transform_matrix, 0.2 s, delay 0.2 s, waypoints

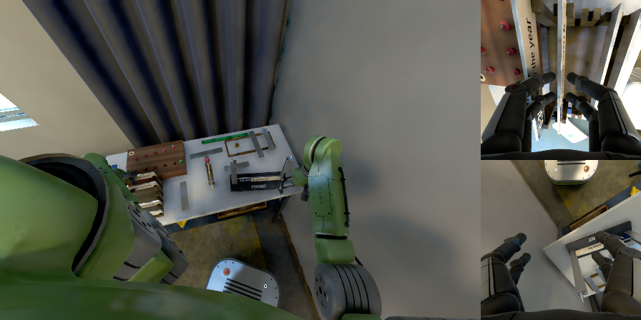R 444 -92 232, 0 0 -100, 0 100 0, 104, tips 18 -60 147, 18 60 146, -18 60 146, -18 -60 146. L 295 603 113, 15 9 -98, -84 -51 -17, 16, tips 18 16 146, 18 -16 146, -18 -16 146, -18 16 146. Base. Camera 99 24 896, 52 17 -84, 31 -95 0
right matrix: -1.000 0.000 -0.002 0.444 0.000 1.000 -0.002 -0.092 0.002 -0.002 -1.000 0.232; gripper: 0.104; thumb: 0.018 -0.060 0.147; index: 0.018 0.060 0.146; middle: -0.018 0.060 0.146; ring: -0.018 -0.060 0.146
left matrix: 0.520 -0.841 0.150 0.295 -0.854 -0.512 0.088 0.603 0.002 -0.174 -0.985 0.113; gripper: 0.016; thumb: 0.018 0.016 0.146; index: 0.018 -0.016 0.146; middle: -0.018 -0.016 0.146; ring: -0.018 0.016 0.146
base: 0.000 0.000 0.000

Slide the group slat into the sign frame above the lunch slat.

right matrix: -1.000 0.000 -0.001 0.444 0.000 1.000 0.000 -0.093 0.001 0.000 -1.000 0.232
left matrix: 0.519 -0.849 0.099 0.294 -0.855 -0.515 0.062 0.603 -0.002 -0.117 -0.993 0.108; gripper: 0.002; thumb: 0.018 0.008 0.146; index: 0.018 -0.008 0.147; middle: -0.018 -0.009 0.146; ring: -0.018 0.008 0.146
